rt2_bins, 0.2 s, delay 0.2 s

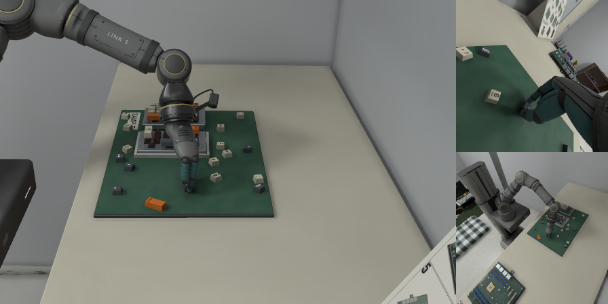R 505 30 22, 0 0 -100, 15 -99 0, 6, tips 13 25 105, 13 52 106, 5 37 62. Base. Camera 520 -911 607, 5 87 -48, 100 -4 3

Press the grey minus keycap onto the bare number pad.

0 128 129 133 128 128 129 255 129 134 126 129 122 126 128 128 126 128 128 128
